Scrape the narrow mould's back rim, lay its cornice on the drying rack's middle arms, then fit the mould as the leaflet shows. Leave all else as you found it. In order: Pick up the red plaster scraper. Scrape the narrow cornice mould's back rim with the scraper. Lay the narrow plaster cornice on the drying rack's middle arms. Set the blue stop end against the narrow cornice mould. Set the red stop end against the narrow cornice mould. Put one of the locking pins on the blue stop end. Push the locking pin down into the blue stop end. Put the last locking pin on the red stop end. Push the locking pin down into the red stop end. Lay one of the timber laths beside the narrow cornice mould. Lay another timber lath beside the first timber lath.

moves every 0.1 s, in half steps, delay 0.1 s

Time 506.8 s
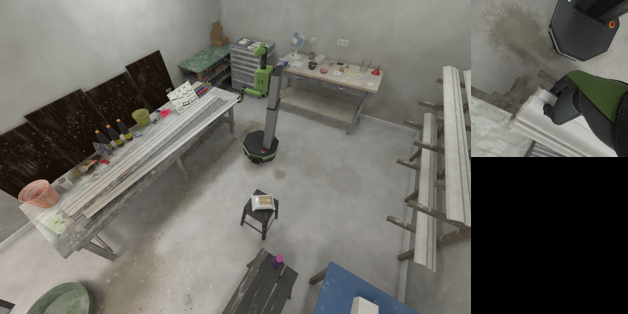C550 R495905856430555545540583461014t520547620i522576627m504576631r484577627e582860815

R541466464t497488501i499508499m500507496r502507497
R528432478496500498500t496483501i499503499m500501496r502502497
R509446491t496476505i499498500m500496497r502497498
R504484498i500494500m500494498r501493498
Ri500493500
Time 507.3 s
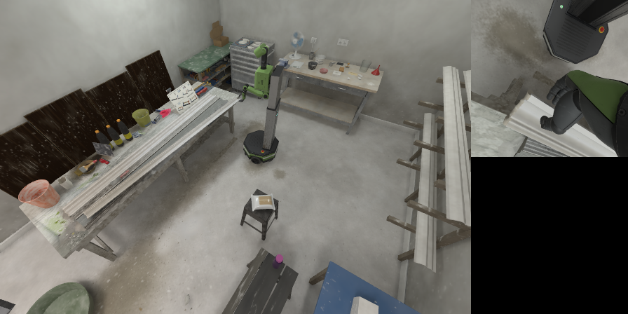C550 R502895850430556544540582459039t515525623i521580626m504578627r487580623e588860810

Rt500497501i500495500m500498499
Rr501498500
Rm500499500
R496500520506500499500t500497500i500502500m500502500r500502500
R487496561516500503500t500497500
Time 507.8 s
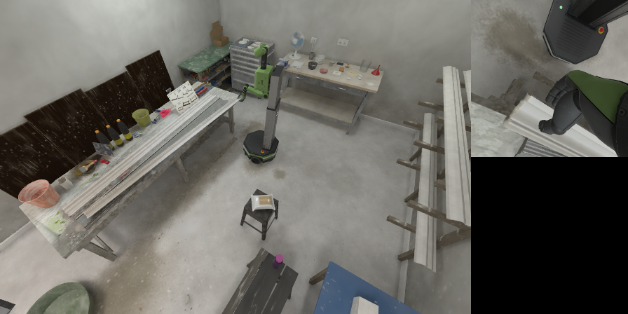C550 R502895850430556544540582459039t515520624i521574626m504575626r488574622e588860809

R481490590522500504500
R480484598524498504500
R480482598524498504500
R482476596525500506500
R490478573518502504500
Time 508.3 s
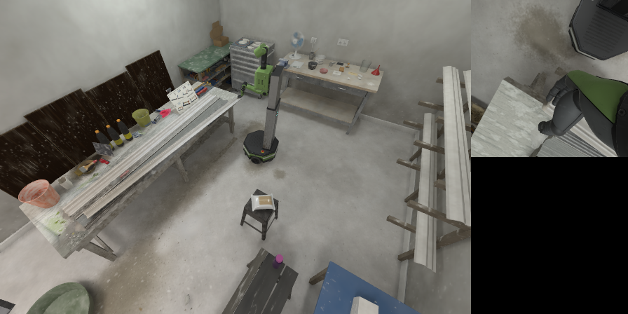C550 R496891875428543554537590478044t515517624i521576626m504577626r487577622e586860827

R497488536
R501496508502500500500
hold
hold
R500496502
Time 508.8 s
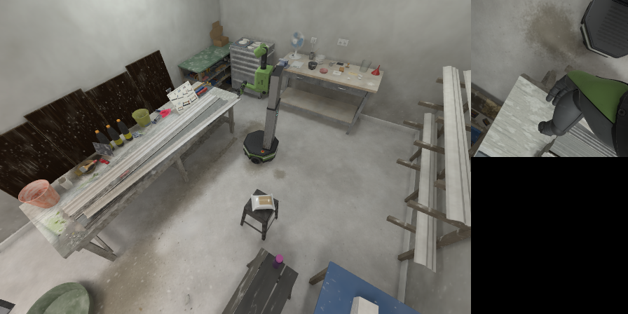C550 R495888882427539557536592483044t515517624i521576626m504577626r487577622e586858834

R500482502e500482500
R500464500e500464500
R500456498e500456500
R500460498e500458500
R500468500e502464500
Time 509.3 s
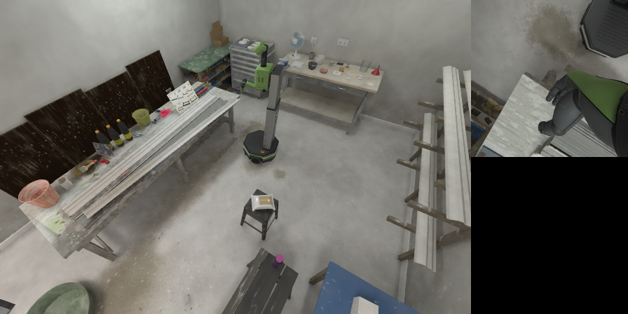C550 R495880882427539557536592483044t515517624i521576626m504577626r487577622e586852834

hold
hold
hold
hold
hold
R500498500 B500500502
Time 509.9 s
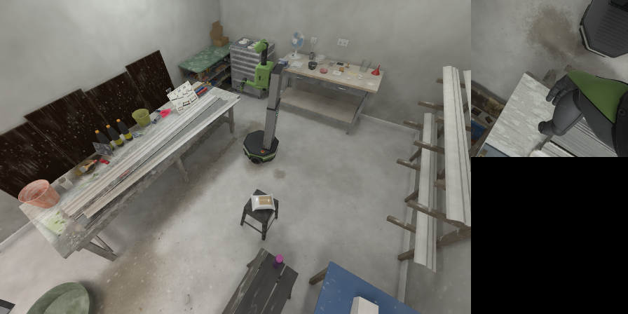C550 R495878882427539557536592483044t515517624i521576626m504577626r487577622e586848834

B500500506
B500500514
B500500522
B500500530
R498500498 B500500537
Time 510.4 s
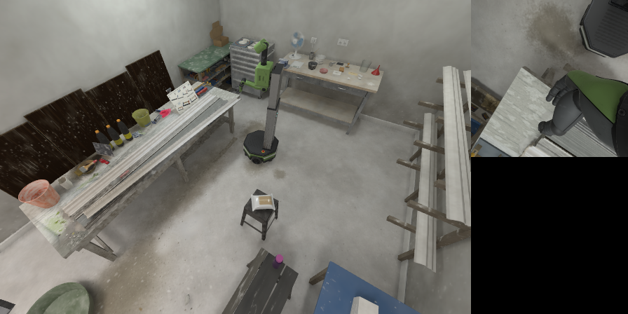C550 R490878878424539553537592485044t515517624i521576626m504577626r487577622e583848834

B500500544
B500500550
B500500556
B500500561
B500500566
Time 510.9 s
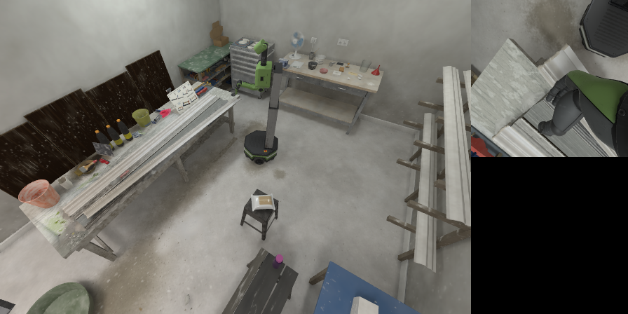C550 R471878859416539538539592492044t515517624i521576626m504577626r487577622e572848834

B500500571
R498500498 B500500575
B500500577
B500500579
B500500581
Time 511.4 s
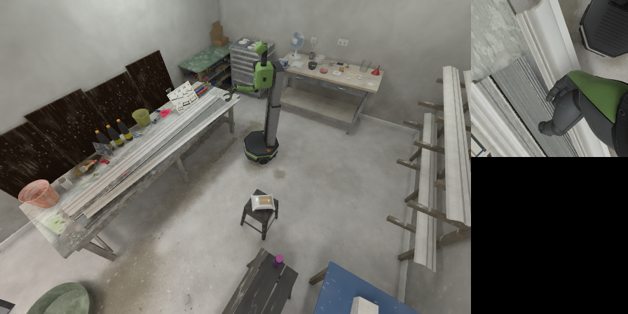C550 R450878825409539513540592503044t515517624i521576626m504577626r487577622e555848829

B500500583
B500500583
B500500582
B500500581
B500500578
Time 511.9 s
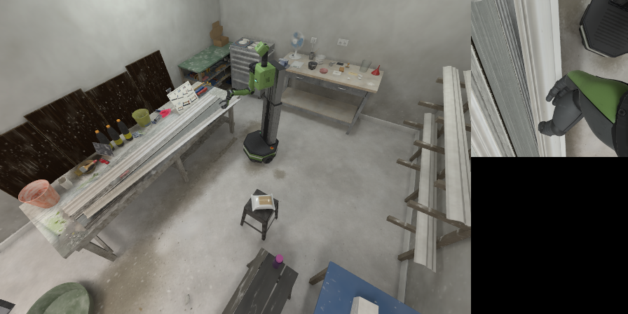C550 R439878783409539484537592515044t515517624i521576626m504577626r487577622e537848819

B500500576
B500500572
B500500568
B500500562
B500500557
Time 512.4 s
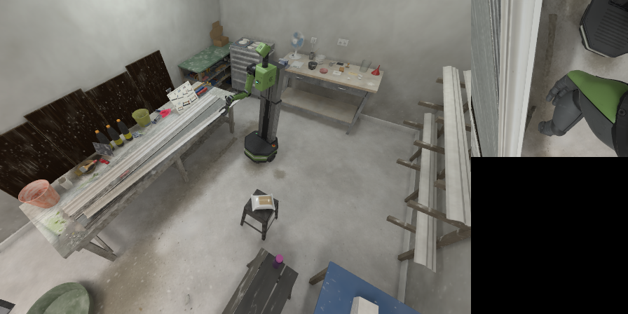C550 R441878744417539460531592525044t515517624i521576626m504577626r487577622e525848805

B500500551
R500498502 B500500546
B500500539
B500500531
B500500524
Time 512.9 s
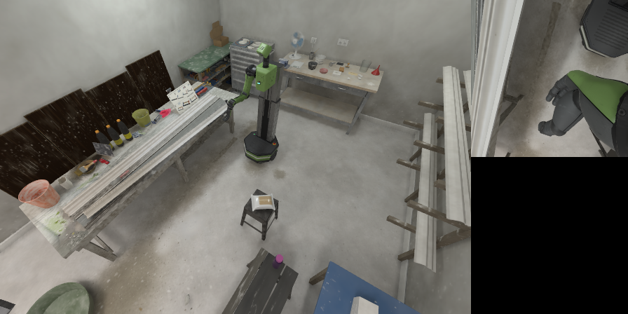C550 R448877721426539446526592530044t515517624i521576626m504577626r487577622e519848795

B500500516
R500500502 B500500508
B501500502
B504500500
B508500500
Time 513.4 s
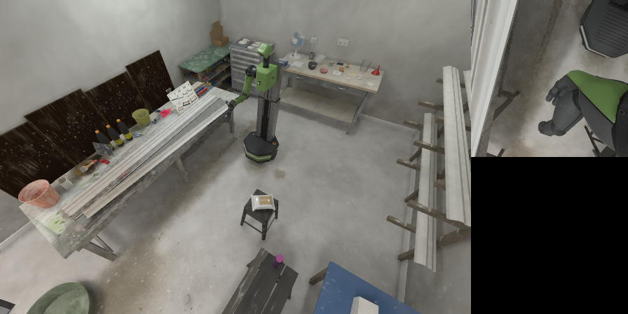C550 R450877715428539443525592531044t515517624i521576626m504577626r487577622e518848792

B512500500
B516500500
B520500499
B524500500
B528500500
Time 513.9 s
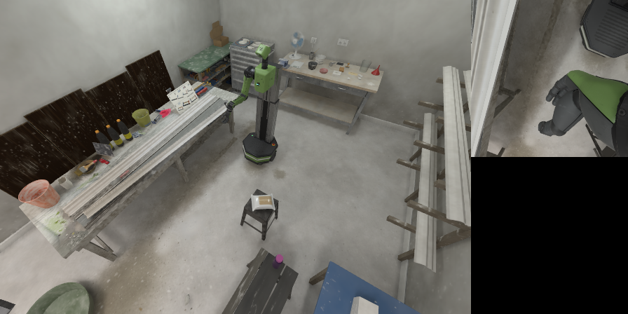C550 R445877708428539443525592531044t515517624i521576626m504577626r487577622e514848786

B532500500
B535500500
B539500500
B543500500
B546500500
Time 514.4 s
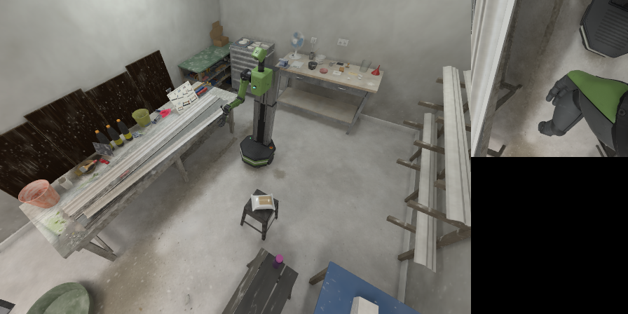C550 R434877693428539443525592531044t515517624i521576626m504577626r487577622e503848771

B549500501
B552500501
B555500500
B558500500
B560500500
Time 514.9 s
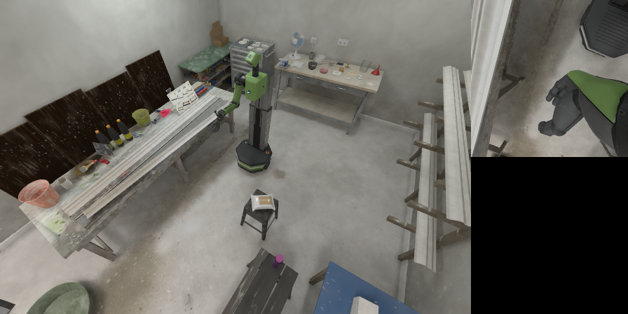C550 R418877669428539442525592531044t515517624i521576626m504577626r487577622e487848748

B563500501
B565500501
B566500501
B569500500
B570500500
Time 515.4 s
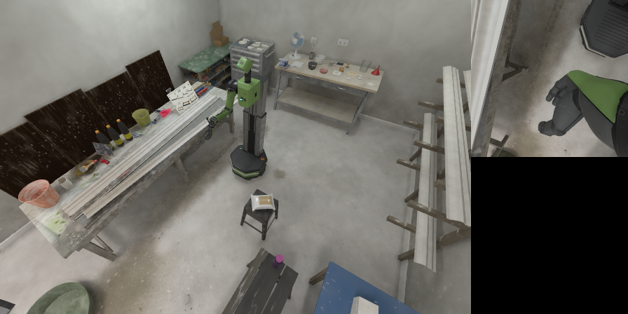C550 R397877640428539442524592531044t515517624i521576626m504577626r487577622e467848720

B571500500
B573500501
B574500501
B574500501
B575500501
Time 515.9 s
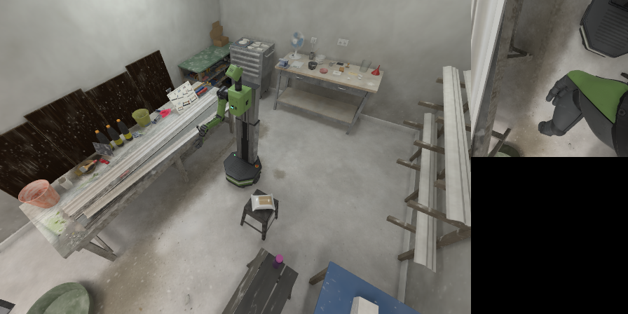C550 R374877607428539442524592531044t515517624i521576626m504577626r487577622e444848687

B574500500
B575500500
B575500500
B574500501
B574500501
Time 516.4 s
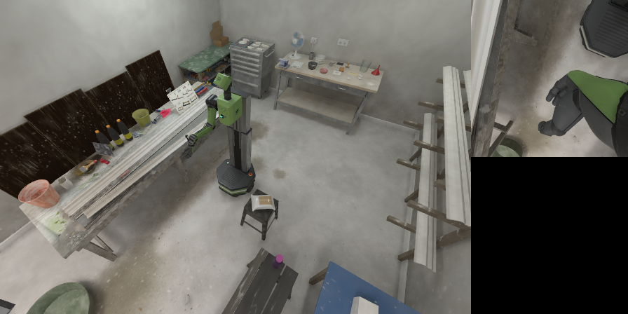C550 R350877573428539442524592531044t515517624i521576626m504577626r487577622e420848654

B572500501
B571500500
B569500500
B569500501
B567500501
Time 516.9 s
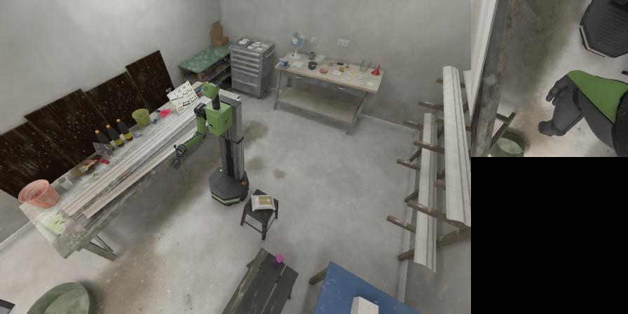C550 R328877541428539442524592531044t515517624i521576626m504577626r487577622e397848621

B565500500
B562500500
B560500501
B558500501
B555500500
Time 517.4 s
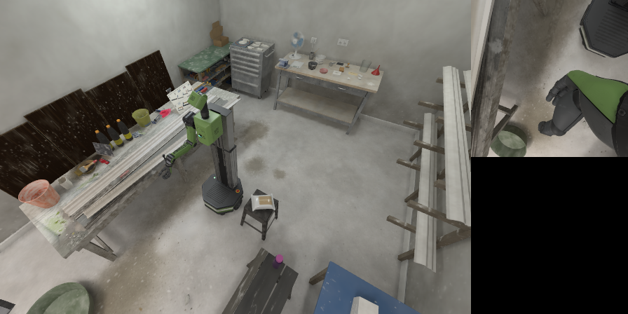C550 R308877512428539442524592531044t515517624i521576626m504577626r487577622e377848592

B552500500
B549500500
B546500500
B542500501
B539500501
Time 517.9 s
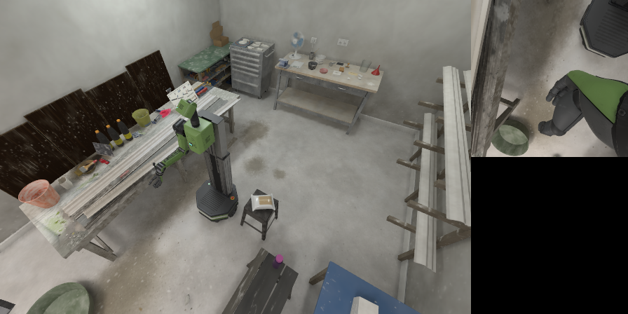C550 R292878489429539442524592531044t515517624i521576626m504577626r487577622e361848568

B535500500
B531500500
B528500500
B524500500
B520500500
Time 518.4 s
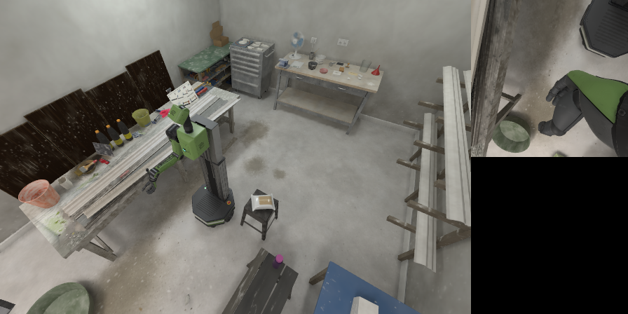C550 R282878474429539442524592531044t515517624i521576626m504577626r487577622e350848553

B516500500
B512500500
B507500500
B503500500
B501500498
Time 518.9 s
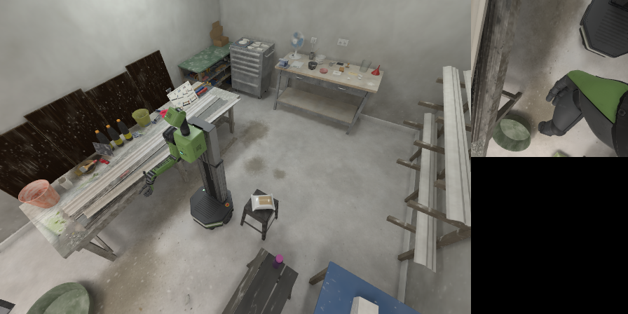C550 R278878469429539442524592531044t515517624i521576626m504577626r487577622e346848546

B500500492
B500500484
B500500477
R500500502 B500500470
B500500463
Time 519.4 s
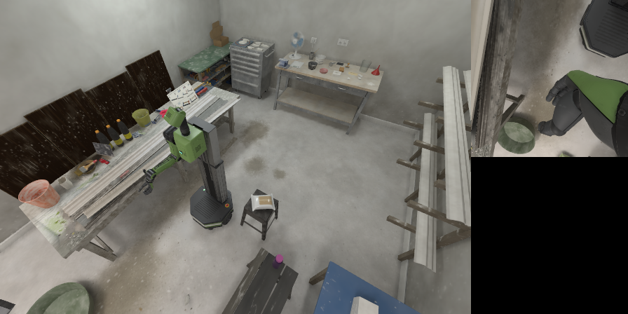C550 R276878475426539446526592530044t515517624i521576626m504577626r487577622e346848549

B500500457
B500500452
B500500446
R500500502 B500500441
B500500436
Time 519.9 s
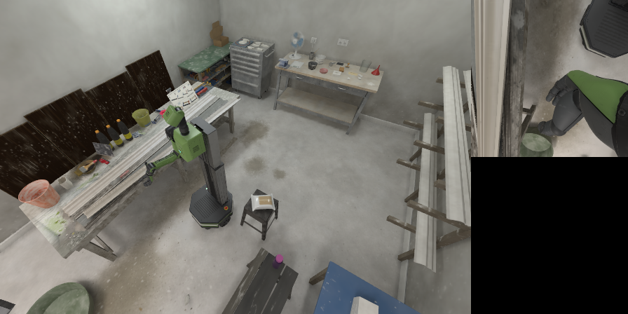C550 R269878500417539460531592525044t515517624i521576626m504577626r487577622e351848559

B500500431
B500500427
B500500424
B500500422
B500500420
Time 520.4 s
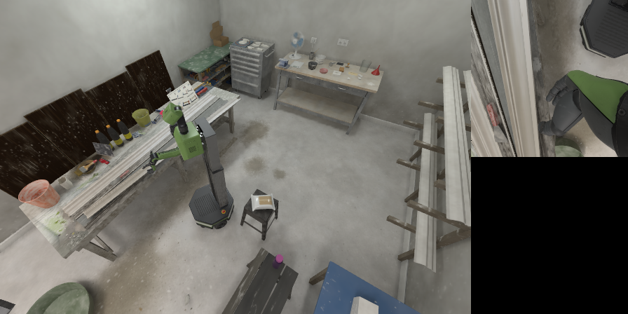C550 R267878539409539484536592516044t515517624i521576626m504577626r487577622e362848572

B500500417
R500500502 B500500417
B500500417
B500500417
R500498500500500500500 B500500418
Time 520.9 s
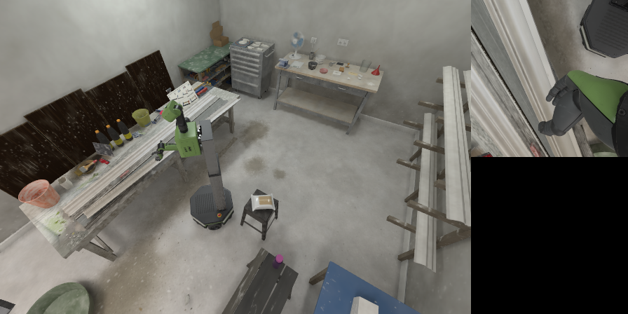C550 R279878581409539513539592503044t515517624i521576626m504577626r487577622e379848583

B500500420
B500500423
R500500500 B500500425
B500500429
B500500433
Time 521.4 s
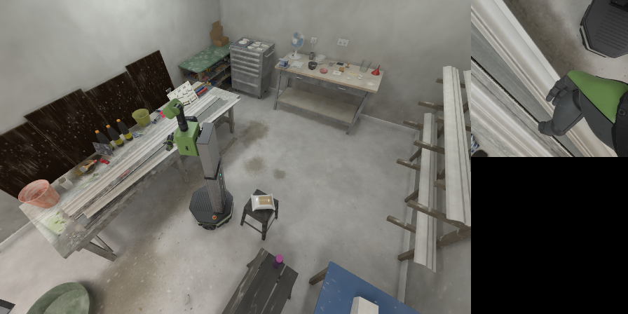C550 R301878616417539540539592492044t515517624i521576626m504577626r487577622e398848589

B500500437
B500500443
B500500449
R498500500 B500500454
B500500460
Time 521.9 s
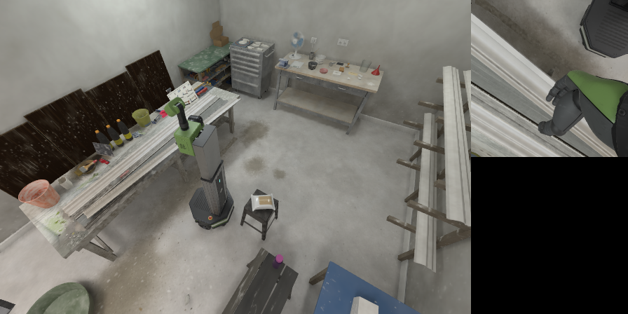C550 R324878637428539557536592483044t515517624i521576626m504577626r487577622e413848589

B500500467
B500500474
B500500481
B500500488
R498500498 B500500494
